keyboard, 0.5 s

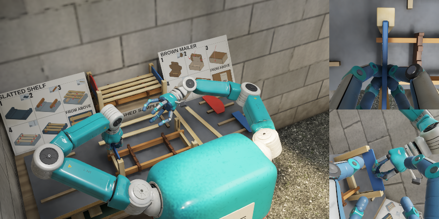R -65 1012 1111, -69 21 -69, -71 -38 59, 75, tips 0 -44 123, 44 0 123, 0 44 123, -44 0 123. L -234 1106 1041, -11 97 23, 34 -18 92, 5, tips 0 10 122, 8 0 122, 0 -8 123, -11 0 122. Base. Camera 1293, -1 66 75, 100 2 0

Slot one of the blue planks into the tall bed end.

R> x1 L> d1 f51 l1 x5 ring 0 0 -1
